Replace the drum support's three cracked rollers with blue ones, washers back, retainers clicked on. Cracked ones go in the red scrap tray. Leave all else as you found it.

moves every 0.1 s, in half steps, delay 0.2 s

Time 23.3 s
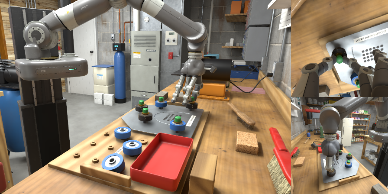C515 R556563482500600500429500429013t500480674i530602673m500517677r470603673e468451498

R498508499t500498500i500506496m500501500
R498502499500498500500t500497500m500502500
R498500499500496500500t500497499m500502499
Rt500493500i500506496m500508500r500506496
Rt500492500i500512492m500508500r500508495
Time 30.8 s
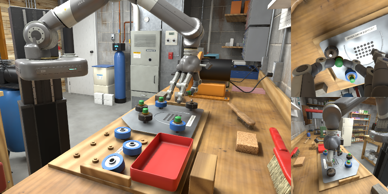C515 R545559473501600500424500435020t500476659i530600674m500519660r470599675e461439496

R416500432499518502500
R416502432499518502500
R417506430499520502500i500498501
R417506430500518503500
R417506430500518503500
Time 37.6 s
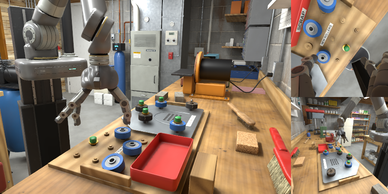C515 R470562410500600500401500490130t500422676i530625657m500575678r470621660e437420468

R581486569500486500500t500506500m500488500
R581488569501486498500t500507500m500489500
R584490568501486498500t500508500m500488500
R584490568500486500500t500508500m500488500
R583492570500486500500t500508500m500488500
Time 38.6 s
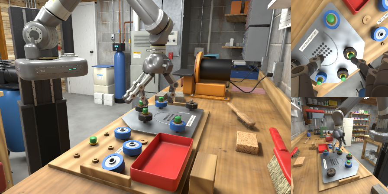C515 R516556449499600500407499463080t500442676i530625657m500545678r470621661e450426489

R584498568501486498500t500505500m500499500
R582500567501486498500i500499501m500492499r500503497
R583502570501486498500t500503500i500499500m500499500r500504496
R581504569500486497500t500505500
R574508561500488497500m500503500
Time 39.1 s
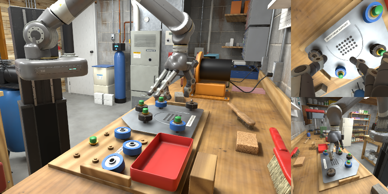C515 R540556469499600500413499451066t500450676i530624657m500539678r470620661e460437496

R563512553500490500500t500503499m500497499r500504496
R545512537501492498500t500502500i500505496m500501500r500505496
R524510521
R510508507501498498500t500501500
R503506502i500504496r500504496
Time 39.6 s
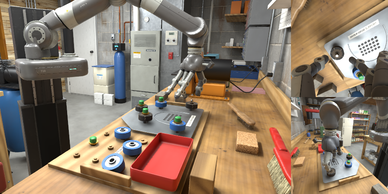C515 R555559481499600500418500443063t500454676i530621660m500541678r470621660e467449500

R503504500
hold
Ri500504496r500504496
hold
R500504500
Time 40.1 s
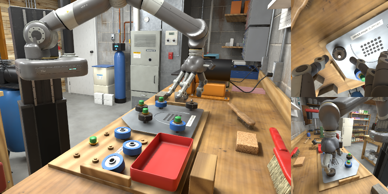C515 R556560482500600500418500443064t500455676i530621660m500542678r470622660e468450500

R500522500
R498540499
R498544499
R499540502t500504500i500503497m500496500r500503497
R499522502t500505500m500495500
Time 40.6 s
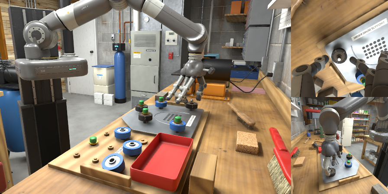C515 R556567482499600500418500443064t500455676i530622660m500542678r470622659e469454500

R500508500t500505500m500495500
Rt500505500m500495500r500503497
Rt500505500m500495500
Rt500501500m500499500
Rt500506499i500503498m500490498r500502498
R498500499t500512497i500499501m500480495r500499501
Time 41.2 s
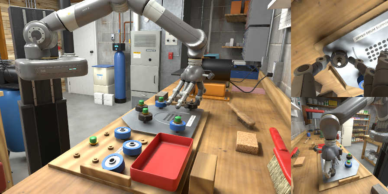C515 R556570482500600500418500443053t500460676i530621661m500537678r470621661e470455500

Rt500518495i500495504m500472491r500495504
R500496500i500492506m500474492r500493505
R500484500t500519495i500492506m500473491r500492506
R500468500i500492506m500473492r500492506
R497454500i500492505r500492505
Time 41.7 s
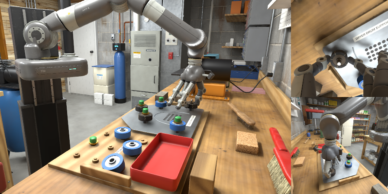C515 R556569482500600500418500443050t500462675i530614665m500535678r470613666e470454500

R497446500t500518496i500492505r500494504
R500452500i500494504m500474492r500498501
R498464496i500493504r500496502
R492476477499496502500
R481482456498494503500i500497501
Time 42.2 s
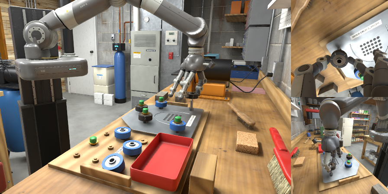C515 R555557482500600500418500443049t500462676i530605672m500535678r470606671e467448500

R470486430498490503500i500497501r500496502
R460490410498488503500
R457494400496488505500t500517496i500496502r500496502
R457496400495486506500i500495502r500497501
R456500402495486506500
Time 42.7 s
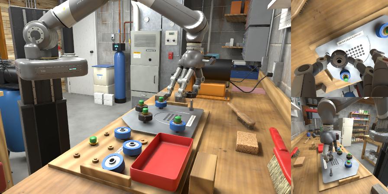C515 R547553461497600497424496435049t500462676i530599674m500535678r470600674e464443492

R458500403496486505500r500497501
R458500403496486505500r500497501
R456502402495488504500
R458502403495488504500
R455502403495486504500
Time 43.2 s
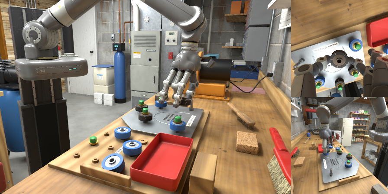C515 R535554433493600493434490426049t500462676i530594676m500535678r470595676e461441480

R456504402495486504500
R458504403495488504500
R458506403495488504500
R456508402494486505500
R456508402495486504500
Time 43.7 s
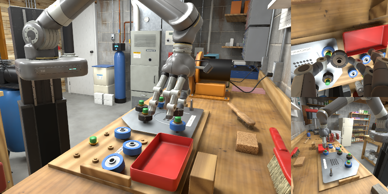C515 R523555406491599488444485418049t500462676i530594676m500535678r470595676e459442468

R458508403493486502500
R458510403493486502500
R458512406493488502500
R462514414494490501500
R468514426494490501500
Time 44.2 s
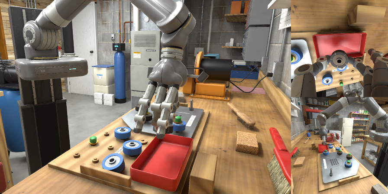C515 R511558378490598481456478413049t500462676i530594676m500535678r470595676e456446455

R476514452496492502500
R486512472
R495508486
R498508493498498499500
hold
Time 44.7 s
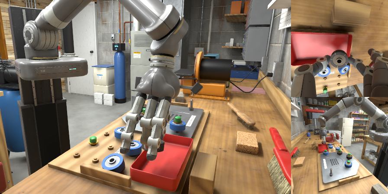C515 R505562366490597478462476411049t500462676i530594676m500535678r470595676e455449448

hold
hold
hold
R500514503
R499530504
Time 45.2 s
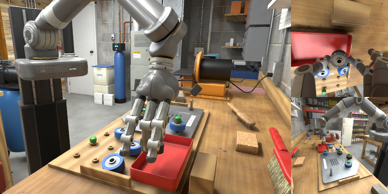C515 R505562366491597478462476411049t500462676i530594676m500535678r470595676e455449448

R499542504
R502544501
R499538502
R500524500
R499512502
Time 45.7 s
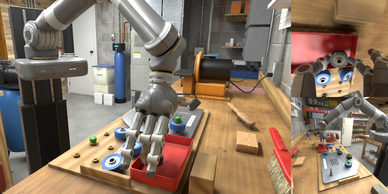C515 R505573366491597478462476411049t500462676i530594676m500535678r470595676e457454447

R500502500
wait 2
R500498500500498500500t500513497m500480495
R500498500500496500500t500504499m500493499
R500498500500496500500t500499500m500501500
Rt500498500m500502500
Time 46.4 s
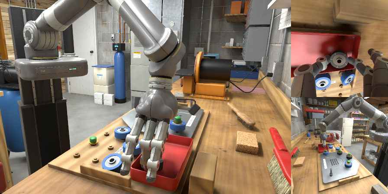C515 R505574366491597478463476410050t500462676i530594676m500535678r470595676e457455446

Rt500497500m500503500
R500496500t500496500m500503500
R500478500500502500500
R497460500500504500500t500498500i500513494m500502500r500512494
R499454502i500520489m500502500r500520489
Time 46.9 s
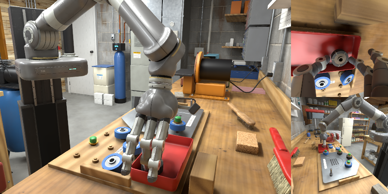C515 R505573366491597477464476410057t500458676i530594676m500539678r470595676e457454447

R498456503i500520488r500520488
R490466517503502500500i500515490r500517488
R478472539507502498500i500512490r500512491
R465480564510504497500i500509493r500509493
R455486583512504497500
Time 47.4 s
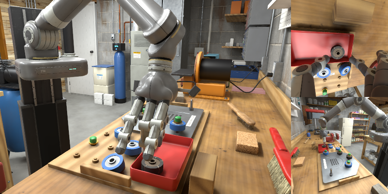C515 R504562369492597479462477410060t500457676i530618663m500541678r470617663e453445450

R451494591514504495500i500505496e455436523
R451498591515504494500
R450502590515506494500
R451506588514506495500
R457512580512504497500
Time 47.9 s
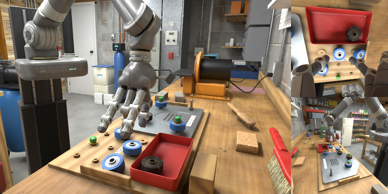C515 R491559393496599490458490410060t500457676i530624658m500541678r470624657e441427458

R465514566511502496500
R477514543508502499500
R485514524506502499500
R494512511
R496508505
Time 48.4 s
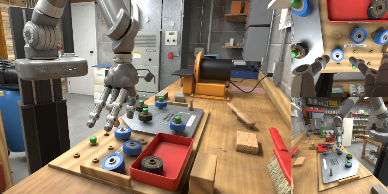C515 R482563411500600499455499411060t500457676i530625657m500541678r470624657e435422461

hold
hold
hold
R500520500
R502540501
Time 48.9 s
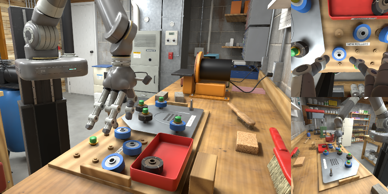C515 R481564412500600500454500411060t500457676i530625657m500541678r470624657e435422460

R503544500
R501538498t500504500m500496500
R497522500t500505500m500495500
R497508500m500495500
Rt500505500m500495500
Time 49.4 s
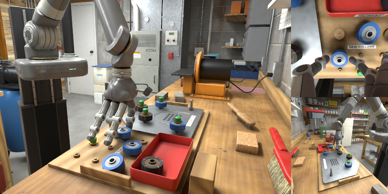C515 R481574412500600500455500411056t500459676i530625657m500538678r470624657e440427457

Rt500502500m500495499
Rt500508498i500496503m500485496r500497502
Rt500515497i500493506m500476493r500493506
Rt500517496i500493506m500474492r500492507
Rt500519495i500492506m500474492r500492506
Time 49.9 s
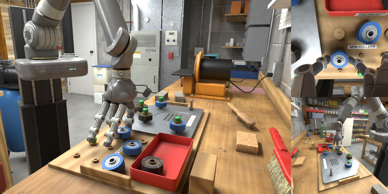C515 R481574412500600500454500411049t500462676i530621660m500534678r470621660e440427457

R500496500t500518495i500492506r500492506
R500482500t500517496i500492506m500475493r500492506
R500468500t500516496i500492505r500492505
R500464500i500492505m500476493r500492505
R502466501i500492505r500496502
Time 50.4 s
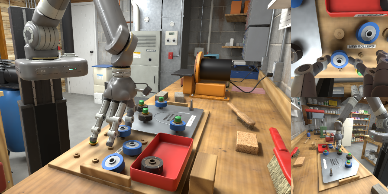C515 R481571412500600500454500411048t500463675i530610668m500534678r470610669e438425458

R516464515500504500500i500492505r500495503
R536462532500508500500t500515496i500493504r500495503
R556464552500510500500
R571472566502514501500
R576478572502516501500
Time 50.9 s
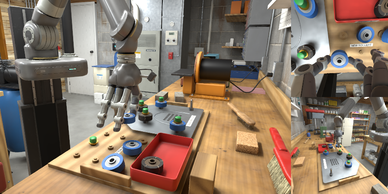C515 R489561419501600500450500413048t500463675i530599675m500534678r470601674e437421466

R577482573500514500500
R577486573500514500500
R577490571500516500500
R577492571500516500500
R577492573500514500500
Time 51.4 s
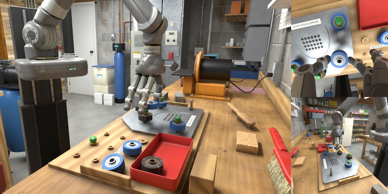C515 R510556439500600500437500422048t500463675i530599675m500534678r470601674e445424478

R577492573501514498500
R577496573501516498500
R579498572500516500500
R579498572500516500500
R579500575500516497500
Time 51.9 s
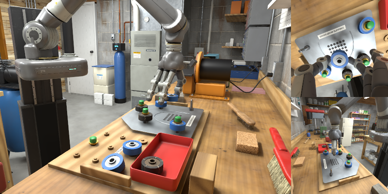C515 R532554460499600500426499433048t500463675i530599675m500534678r470601674e455432489

R576502572500514497500
R569504565501512498500
R559508555501512498500
R539510537501508498500
R523508522501504498500
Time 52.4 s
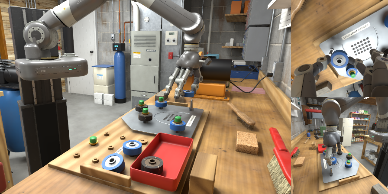C515 R552555479499600500417499444048t500463675i530599675m500534678r470601674e465445498

R512506511
R505504504
hold
hold
hold
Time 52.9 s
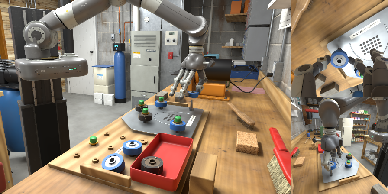C515 R556557482500600500416500445048t500463675i530599675m500534678r470601674e467449499

R500500500
R500502500
R501508498
R500516497
R500520497500502500500
R500522500
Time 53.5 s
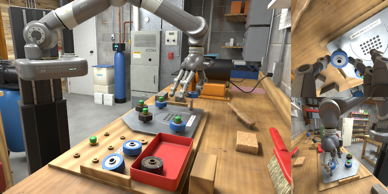C515 R556559482500600500416500445048t500463675i530599675m500534678r470601674e467450499

R500530500498500499500i500498500m500477494r500499500
R500538500
R500538500
R500528500i500498501r500497501
R498514499
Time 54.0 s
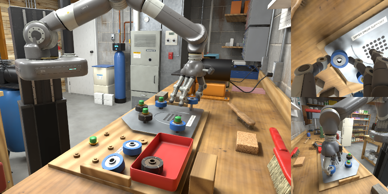C515 R556567482500600500416500446049t500463675i530597675m500535678r470599675e470454499

hold
Rr500497501
hold
Rt500511498m500482496r500499500
R500500500500498500500t500504499m500494499r500501500
R500498500500496500500t500499500m500501500r500502499
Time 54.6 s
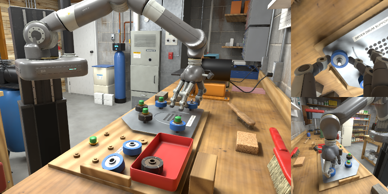C515 R556570482500600500416500446049t500463675i530595676m500535678r470594676e470455499

Rt500498500m500502500
R498496499t500497500m500503500
R498480499500502500500t500496500m500503500
R500460500500504500500t500493500i500515492m500505500r500513493
R500444500t500495500i500520489r500520488
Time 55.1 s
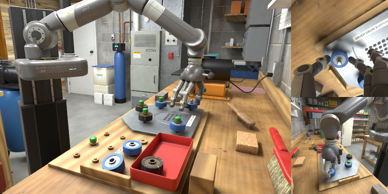C515 R556568482500600500417500445055t500460675i530595676m500538678r470596675e469454499

R500438500i500520488r500520488
R500460500i500516489r500517488
R500488500i500511491
Ri500508493r500507494
hold
